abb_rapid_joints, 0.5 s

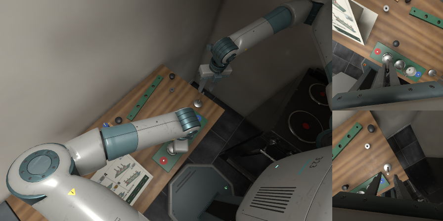R joints 96 53 -115 124 -99 71 -73, 485 -271 172, 0 0 -100, -57 -82 0, 44. L joints 90 19 -108 129 -103 76 -23, 396 32 167, 0 0 -100, 70 -71 0, 11. Torso joints 893. Base. Camera 333 211 876, 26 -33 -91, -70 -72 6
T_ROB_R: MoveAbsJ [96.1,52.8,-115.0,124.3,-98.6,71.2,-72.8], vmax, fine, tool0;
T_ROB_R: g_MoveTo 44.3;
T_ROB_L: MoveAbsJ [89.6,18.5,-108.5,129.4,-102.6,75.8,-22.7], vmax, fine, tool0;
T_ROB_L: g_MoveTo 11.0;
Set_torso [893.5];
Set_base [0.0,0.0,0.0];

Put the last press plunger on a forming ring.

T_ROB_R: MoveAbsJ [88.4,51.2,-116.7,120.5,-106.0,66.6,-72.1], vmax, fine, tool0;
T_ROB_L: MoveAbsJ [86.6,18.3,-110.6,127.8,-106.5,75.0,-22.9], vmax, fine, tool0;
T_ROB_L: g_MoveTo 0.0;
